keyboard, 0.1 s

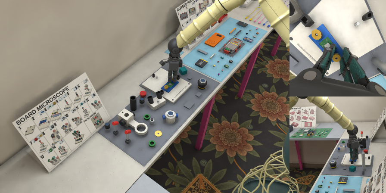R 167 1148 1238, -1 100 -1, 5 2 100, 25. Camera 1204, 0 73 68, 100 0 0

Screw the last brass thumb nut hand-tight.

> d1 w2 e12 x10
